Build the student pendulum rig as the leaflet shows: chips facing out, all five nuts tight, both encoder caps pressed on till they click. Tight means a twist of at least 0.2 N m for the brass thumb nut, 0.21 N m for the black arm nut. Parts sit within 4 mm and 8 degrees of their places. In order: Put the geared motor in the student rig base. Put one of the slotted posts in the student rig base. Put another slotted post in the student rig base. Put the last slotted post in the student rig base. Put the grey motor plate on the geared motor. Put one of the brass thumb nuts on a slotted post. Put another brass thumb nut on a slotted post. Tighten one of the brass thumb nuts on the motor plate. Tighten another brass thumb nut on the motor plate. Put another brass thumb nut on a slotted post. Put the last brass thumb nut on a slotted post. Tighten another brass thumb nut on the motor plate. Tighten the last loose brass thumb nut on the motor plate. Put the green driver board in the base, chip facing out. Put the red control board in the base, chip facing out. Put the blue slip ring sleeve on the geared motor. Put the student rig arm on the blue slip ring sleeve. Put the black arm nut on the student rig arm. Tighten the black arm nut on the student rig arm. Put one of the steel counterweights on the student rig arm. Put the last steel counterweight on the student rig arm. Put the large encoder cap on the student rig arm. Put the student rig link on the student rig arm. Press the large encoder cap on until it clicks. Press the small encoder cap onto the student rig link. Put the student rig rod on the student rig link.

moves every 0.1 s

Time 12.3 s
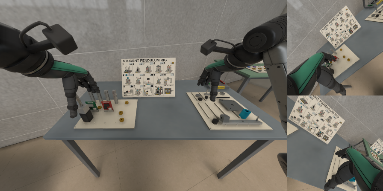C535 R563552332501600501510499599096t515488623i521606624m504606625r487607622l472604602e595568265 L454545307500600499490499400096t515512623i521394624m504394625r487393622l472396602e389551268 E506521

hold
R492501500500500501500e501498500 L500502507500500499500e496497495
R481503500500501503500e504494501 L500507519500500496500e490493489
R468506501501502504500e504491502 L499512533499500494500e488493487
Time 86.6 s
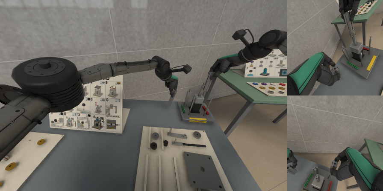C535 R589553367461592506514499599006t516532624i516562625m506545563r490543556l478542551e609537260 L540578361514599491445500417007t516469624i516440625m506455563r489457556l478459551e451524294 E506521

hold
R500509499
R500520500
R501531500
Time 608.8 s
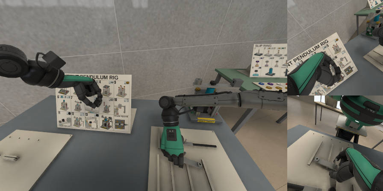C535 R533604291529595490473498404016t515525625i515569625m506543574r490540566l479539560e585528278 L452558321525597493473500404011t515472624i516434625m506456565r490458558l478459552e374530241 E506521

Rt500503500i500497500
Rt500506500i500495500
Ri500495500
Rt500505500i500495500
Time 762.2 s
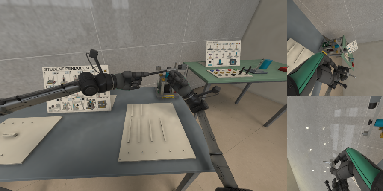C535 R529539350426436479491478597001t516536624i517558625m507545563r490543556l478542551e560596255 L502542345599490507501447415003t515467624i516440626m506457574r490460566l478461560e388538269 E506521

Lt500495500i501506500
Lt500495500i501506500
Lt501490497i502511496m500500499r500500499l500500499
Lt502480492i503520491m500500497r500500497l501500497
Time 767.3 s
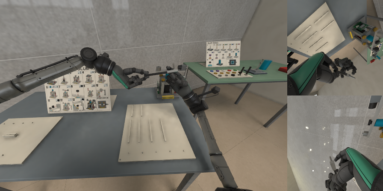C535 R529540350426436479491478597028t515517624i515576625m506544574r490540566l479539559e560596255 L502542346599490509490400499000t515462624i516445625m507455563r490457555l478458551e396535278 E506521

R520513503
R528517502
R531517498
R530510484
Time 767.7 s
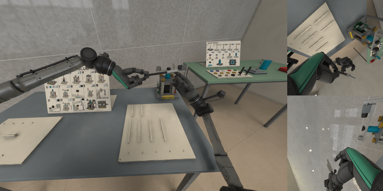C535 R539546350426436479491478597028t515517624i515576625m506544574r490540566l479539559e564595254 L502542346599490509490400499000t515462624i516445625m507455563r490457555l478458551e396535278 E506521

R527502471501501500500 L500499499500501500500
R524495462 L498499499500502502500
R521493460500501501500e514516465 L497500499500504504500
R520492460 L495500499500507506500
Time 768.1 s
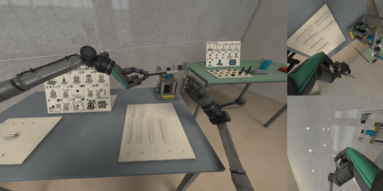C535 R550545336426436480493478597028t515517624i515576625m506544574r490540566l479539559e570602242 L501543346600493506493400499000t515462624i516445625m507455563r490457555l478458551e397535278 E506521

R520493460500501500500 L494501498500509508500e508491506
R520492460 L492501498500511511500
R520492459 L491501498501512512500
R520492460501500501500 L490501499501513513500
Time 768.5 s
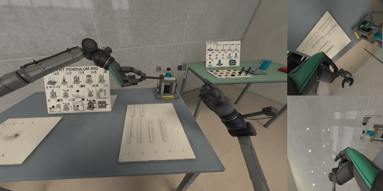C535 R558542320425436482494479598028t515517624i515576625m506544574r490540566l479539559e574606227 L497544345599507490507400499000t515462624i516445625m507455563r490457555l478458551e401531281 E506521

R520492460501501500500 L491502498502514514500
R520493460501501500500 L492501498503514514500
R521493460 L492501498504514513500
R521492460501500501500 L491501498504514513500
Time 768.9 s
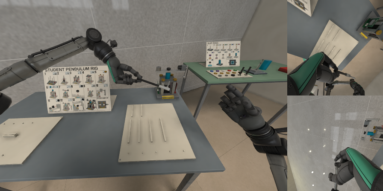C535 R567539303425436483496479598028t515517624i515576625m506544574r490540566l479539559e576607213 L493545343592527471526404492000t515462624i516445625m507455563r490457555l478458551e408527286 E506521

R521492460501501500500 L491502497505514513500
R520492460e495500473 L492502497506514512500
R520492459e489502478 L492501497506514512500
R521493460501501501500 L492502497507514512500
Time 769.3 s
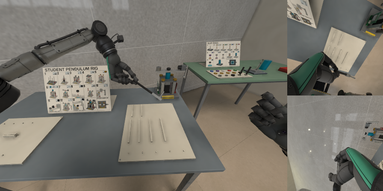C535 R575536286425436484497478598028t515517624i515576625m506544574r490540566l479539559e575607201 L489547341578545456539411478000t515462624i516446625m507455563r490457555l478458551e414522288 E506521

R521493460 L492502497507513511500
R521493460 L492501497508513511500e506489500
R520493461501501500500 L492501497509514511500e504488498
R518494465 L492502496509514510500
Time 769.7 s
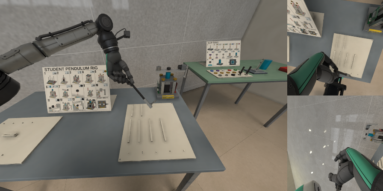C535 R584533269424436485499478598028t515517624i515576625m506544574r490540566l479539559e572605191 L484548340559562449547421459000t515462624i516446625m507455563r490457555l478458551e417518288 E506521

R514494472 L492502496509514510500
R509497484 L491503496510513509500
L492502496511514509500
L491502496511514508500
